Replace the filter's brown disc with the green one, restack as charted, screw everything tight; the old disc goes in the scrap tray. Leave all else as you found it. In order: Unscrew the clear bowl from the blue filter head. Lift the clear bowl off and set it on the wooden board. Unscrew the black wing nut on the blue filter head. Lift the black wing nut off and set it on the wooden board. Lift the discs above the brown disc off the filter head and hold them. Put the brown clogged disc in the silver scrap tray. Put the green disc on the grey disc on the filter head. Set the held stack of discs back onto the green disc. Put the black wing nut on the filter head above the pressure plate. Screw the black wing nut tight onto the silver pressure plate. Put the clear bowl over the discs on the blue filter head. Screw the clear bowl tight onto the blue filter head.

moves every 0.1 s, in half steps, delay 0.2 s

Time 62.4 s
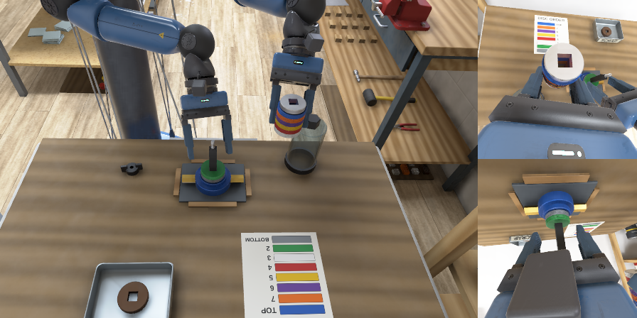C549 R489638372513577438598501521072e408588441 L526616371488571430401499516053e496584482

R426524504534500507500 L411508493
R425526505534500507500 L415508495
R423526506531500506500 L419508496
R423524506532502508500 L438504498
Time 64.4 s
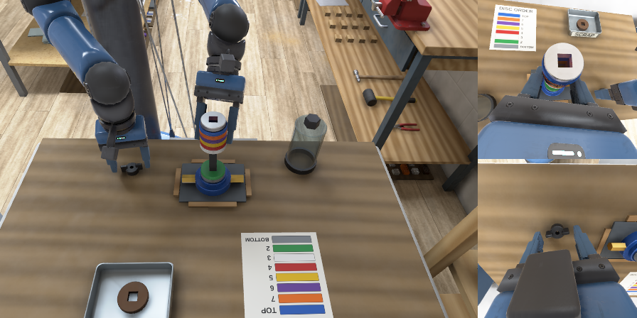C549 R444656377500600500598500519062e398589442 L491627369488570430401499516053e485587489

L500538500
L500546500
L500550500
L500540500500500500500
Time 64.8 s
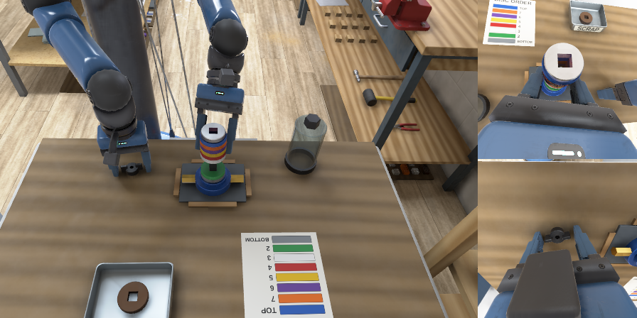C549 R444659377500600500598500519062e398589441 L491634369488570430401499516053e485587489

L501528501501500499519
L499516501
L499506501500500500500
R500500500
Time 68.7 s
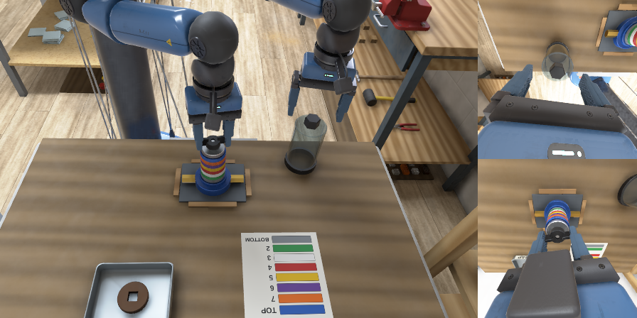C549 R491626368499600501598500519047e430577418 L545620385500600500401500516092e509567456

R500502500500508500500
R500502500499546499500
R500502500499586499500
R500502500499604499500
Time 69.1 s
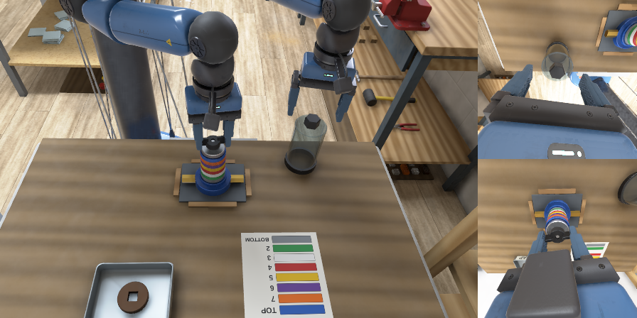C549 R491626368499600500599500512047e430577418 L545620385500600500401500516092e509567456

R500502500499608499500
R500502500499610499500
R500502500500604500511
R500502500500570500500
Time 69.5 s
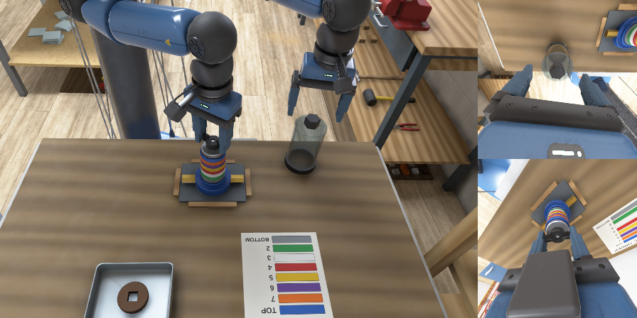C549 R491627368500600501579500439047e429577418 L545620385500600500401500516092e509567456

R500502500497532500500
hold
R501500501500502500500
hold
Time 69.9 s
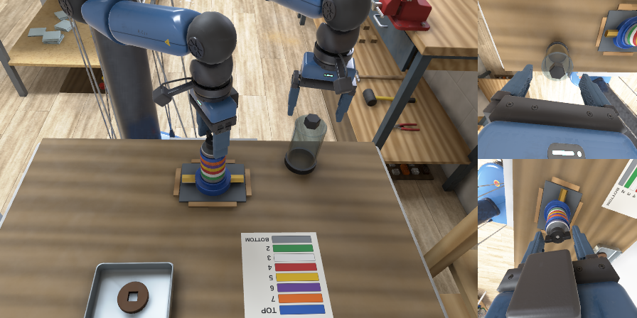C549 R491627368500600500546500411058e429578418 L545620385500600500401500516092e509567456

hold
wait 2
R522484512
R546472517
R558480486
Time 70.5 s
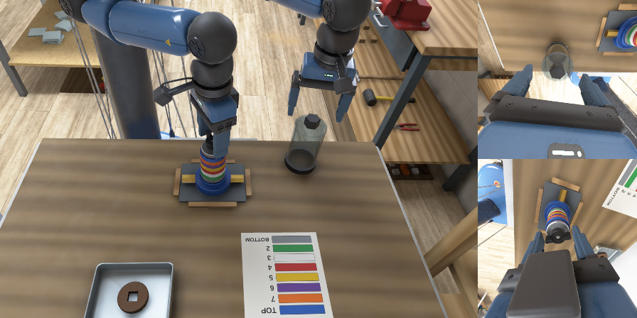C549 R491627368500600500546500411058e429578418 L545620385500600500401500516092e509567456

R555494448
R519498430
R472500430
R432500452
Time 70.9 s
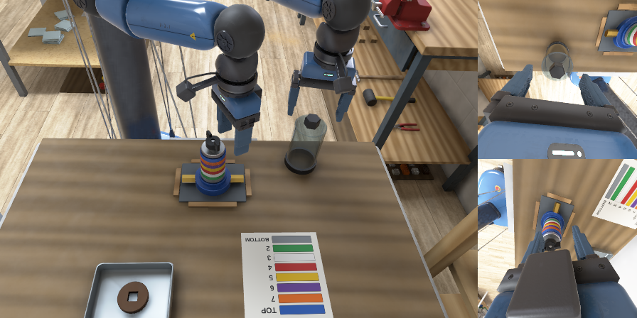C549 R502623365500600500546500411058e439570413 L545620385500600500401500516092e509567456

R416500481
R433500522
R469498552500498500500
R520500564
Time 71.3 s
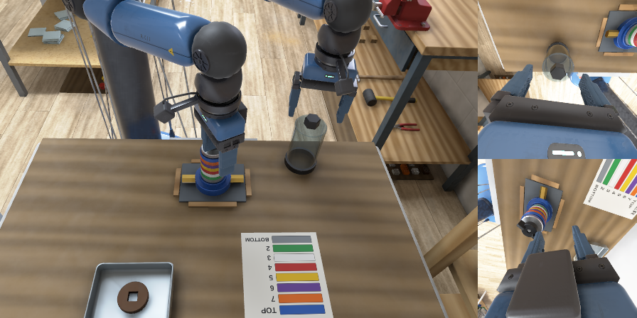C549 R491623354500600500546500411058e433572410 L545621384500600500401500516092e509567456

R559502560
R579500528
R575500492500498500500
R541500459
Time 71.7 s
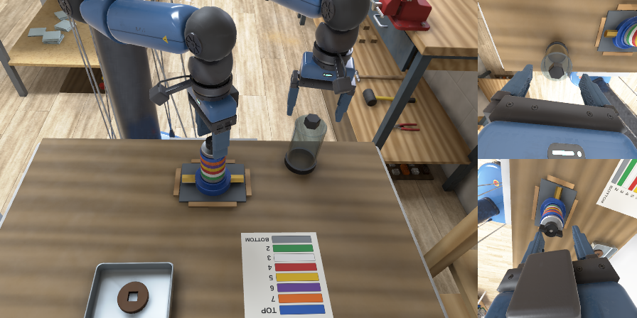C549 R493623366500600500547500412058e431576416 L544620385500600500401500516092e509567456

R497498436
R451498439
R422500458
R424500498
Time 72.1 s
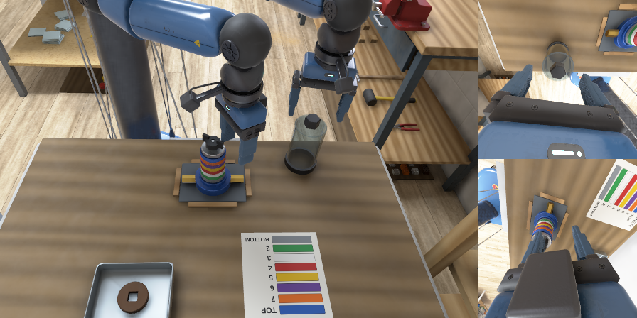C549 R502624360500600500548500412058e440568410 L545620385500600500401500516092e509567456

R445498535500498500500
R491500561
R536502567
R570500547
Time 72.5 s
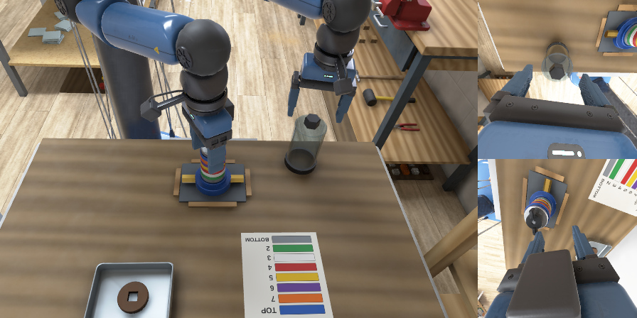C549 R487623357501600500548500412057e430575412 L545620384500600500401500516092e509567456

R583500518500498500500
R560500476
R525500445
R475498436
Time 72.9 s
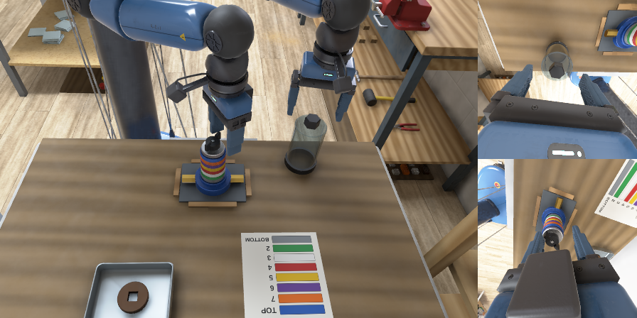C549 R499624367500600500549500413058e436573415 L545620385500600500401500516092e509567456

R436498445
R420500477
R427500514500498500500
R466500549
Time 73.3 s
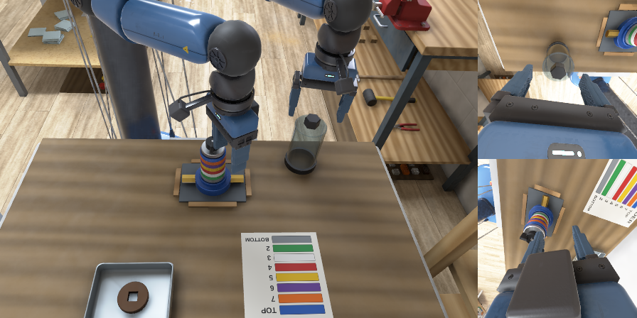C549 R497624355500600500549500413058e437569409 L545621385500600500401500516092e509567456

R511500567499498501500 L500498503
R554500559
R578500539
R574500499
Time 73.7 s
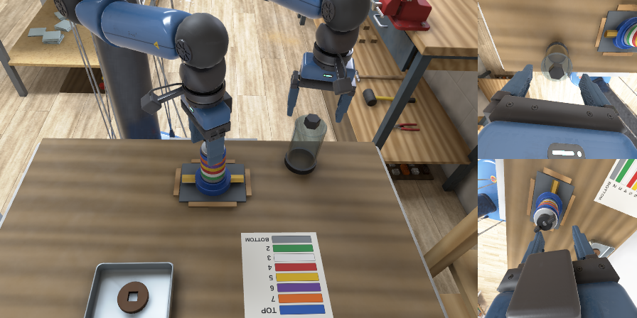C549 R489624363501600500550499413057e429576416 L544620385500600500401500516092e509567456

R548500460
R502500438
R456498434501498499500
R428500458
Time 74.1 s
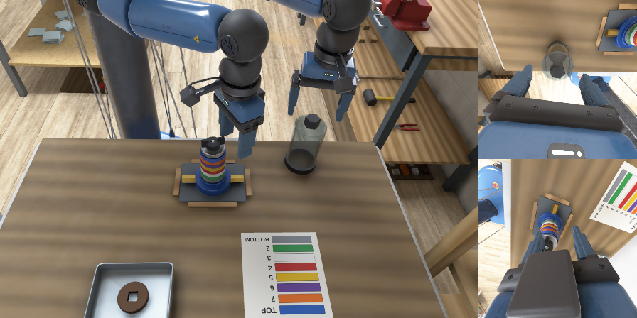C549 R503624364500600500550500413058e439570412 L545620385500600500401500516092e509567456

R420500491
R444500531
R483498560499498501500
R532500566
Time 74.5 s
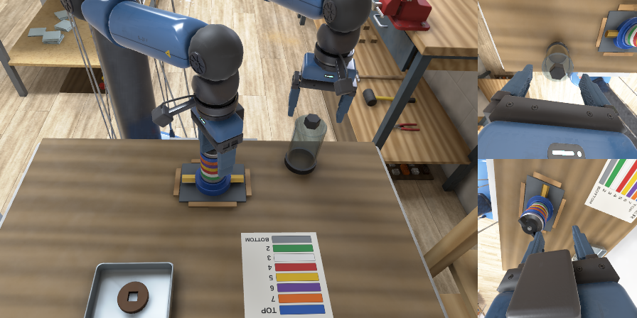C549 R490624355501600501551500414058e433572410 L545620384500600500401500516092e509567456

R559502557500496500500
R527508532500484500500
R480514508500472500460
R472512499501466499460
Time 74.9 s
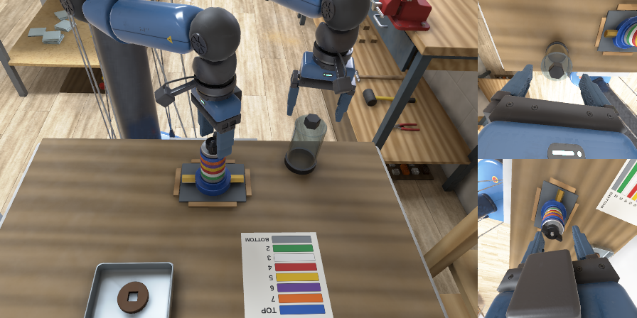C549 R494624367501600500552499415058e432576417 L545620385500600500401500516092e509567456

R486504500501466499460
R496500498500478500500
R500500500
R503500500499500501472
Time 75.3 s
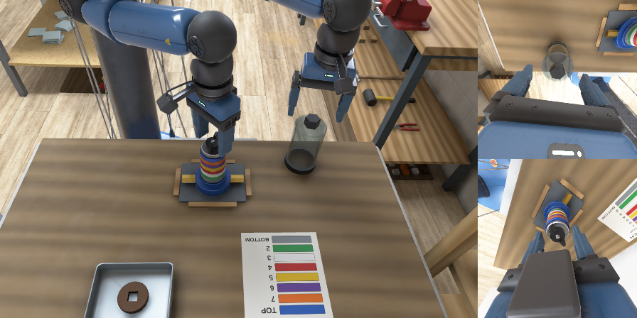C549 R491626368501600500571500430058e429578419 L545620385500600500401500516092e509567456

hold
hold
hold
hold
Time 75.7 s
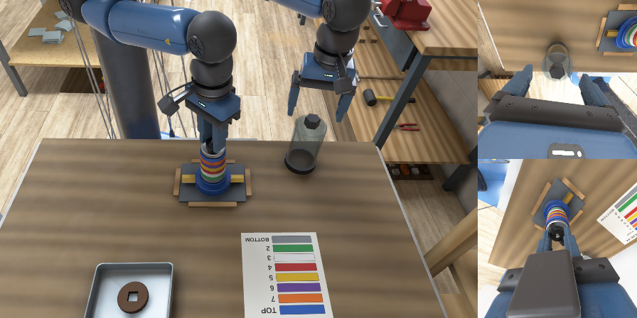C549 R491627368500600500573500432027e429578418 L545620385500600500401500516092e509567456

hold
R501500501501538499500
R501500501501576499500
R501500501500588500500
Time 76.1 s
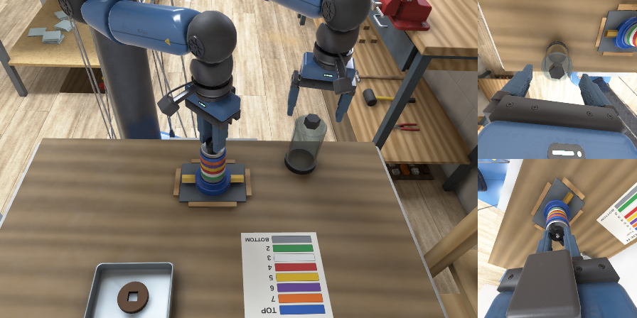C549 R491627368500600500573500432027e429578418 L545620385500600500401500516092e509567456

R501500501500588500500
R501500501501590499500
R501500501501586499500
R501500501500564500500
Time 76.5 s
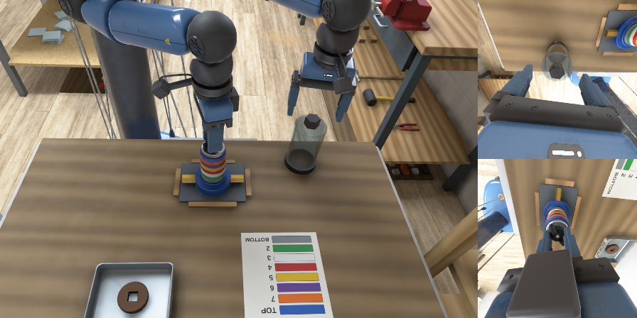C549 R491627368500600500520500402027e429578418 L545620385500600500401500516092e509567456

R501500501500540500500
R503500500500532500500
R503500500500530500500
R503500500500530500500
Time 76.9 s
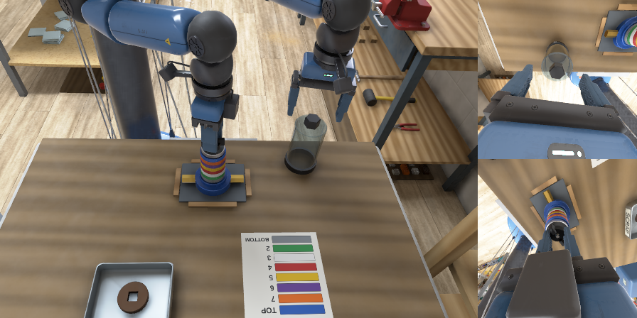C549 R491627368500600500471500404027e429578419 L545620385500600500401500516092e509567456

R503500500500532500500
R503500500500532500500
R501500499500530497500
R500500500500520497500
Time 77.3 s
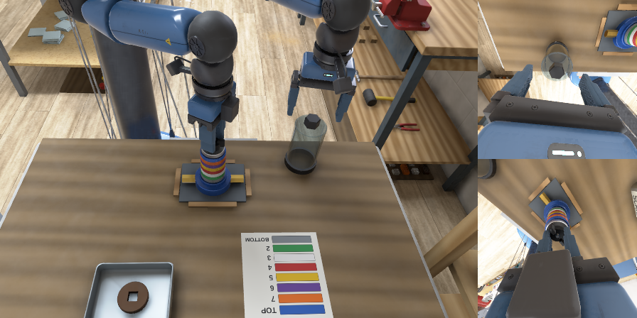C549 R491627368500600500451500413027e429578418 L545620385500600500401500516092e509567456

hold
hold
R501500501500504500535 L500512500
L500530500
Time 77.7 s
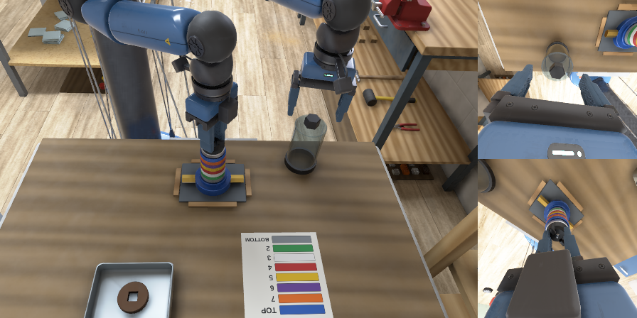C549 R491627368500600500440500420027e429578419 L545620385500600500401500516092e509567456

L500548500
L501560499
L500566500
R500500500 L500564500
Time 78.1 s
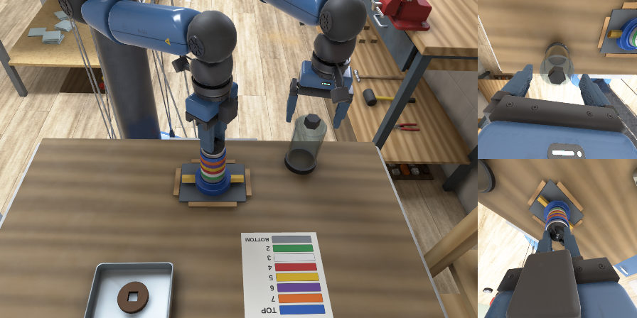C549 R491627368500600500440500420027e429578419 L545627385500600500401500516092e509567456

L500550500
L500530500500500500469
L500514500
L499506501
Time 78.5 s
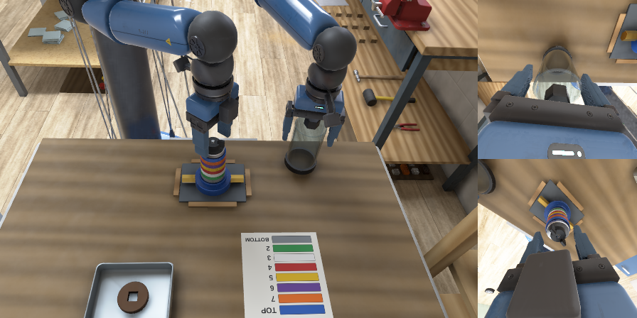C549 R491627368500600500439500421062e429578419 L545640385500600500401500516092e510565454

hold
hold
L500500500
hold
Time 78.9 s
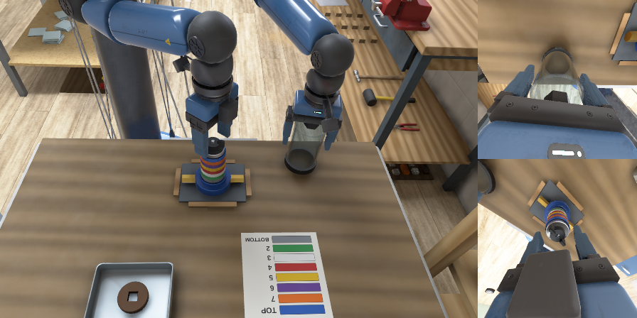C549 R491627368500600500439500421062e429578419 L545642385500600500401500516079e510564454

hold
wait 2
R497478497 L497482500
R490460490 L490460498
R474454475 L469442491
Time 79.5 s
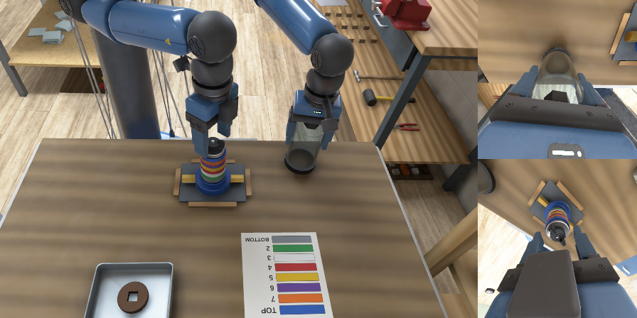C549 R491627368500600500439500421062e429578419 L545642385500600500401500516073e510564454

R457458461 L448432483
R441474443 L433430481
R428494430 L427432478
R424506426 L426436477501498501500
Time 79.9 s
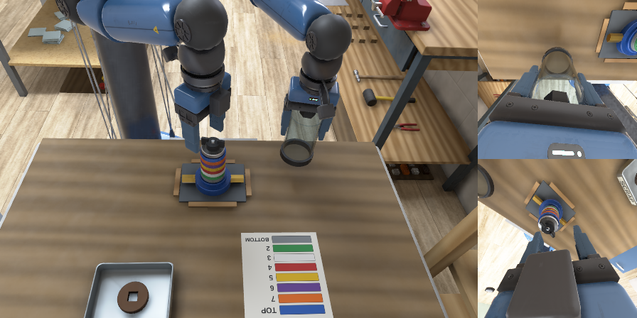C549 R486618363500600500439500421062e428577416 L539631383500600500401500516073e506567455

R424512426 L426436477
R426514427 L427434478
R424514429 L426434480
R424514429 L424438478
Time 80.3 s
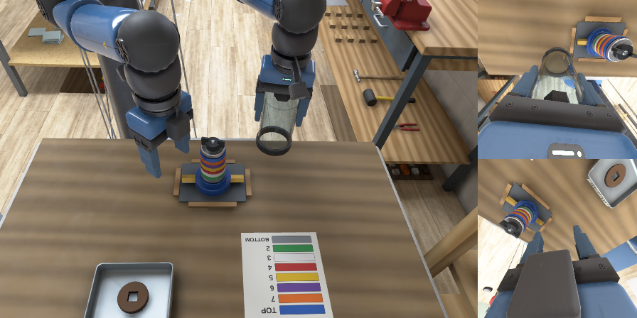C549 R469618347501600500439500421062e422577409 L522616377500600500401500515073e499568453

R428514433 L421444478500498500500
R443510446 L420462477
R461506462 L421484475
R481502483 L438504481
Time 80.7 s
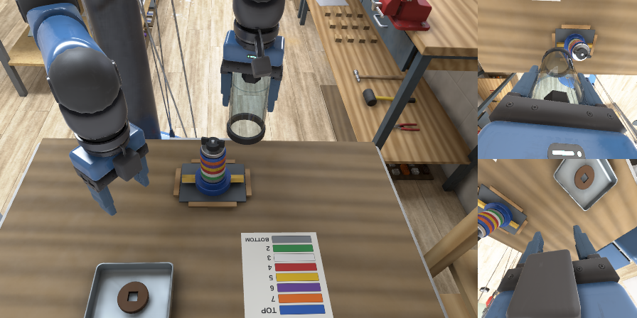C549 R453622331500600500439500421062e417574402 L505603373500600501401500515073e492565448

R496500496 L461516490
L483512497
R503498503
L500498500
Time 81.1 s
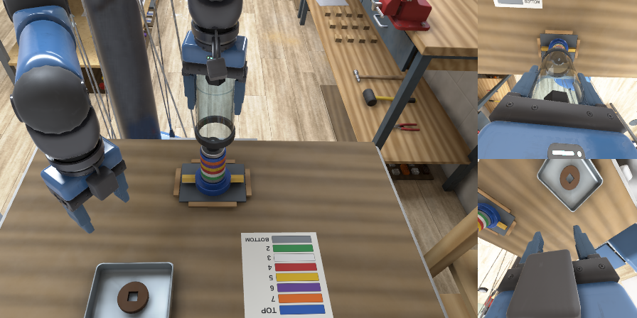C549 R448623325500600500439500421062e416573398 L491603368500600501401500515073e486563445

hold
L499502501
L499516501
L500534500
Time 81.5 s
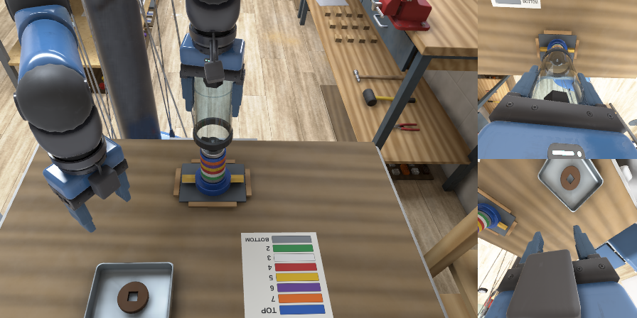C549 R448623326500600500439500421062e416573399 L491603368500600500401500515073e486563445

L500556500
L501572501
L500580503
L499578501
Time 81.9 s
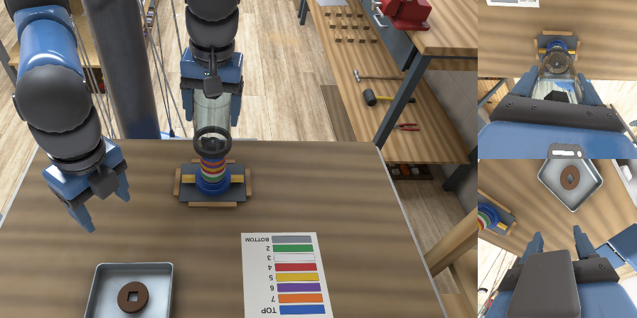C549 R448623326500600500439500421062e416573399 L491611368500600501401500515073e486564446

L499566501
L500550500
L500536500
L500526500
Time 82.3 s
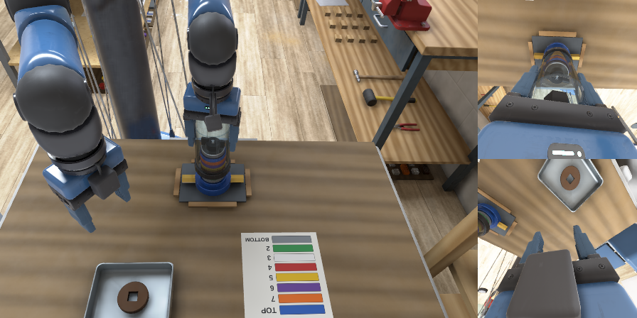C549 R448623326500600500439500421062e416573399 L491628368500600501401500515073e486564447

L499514501
L499504501
hold
hold
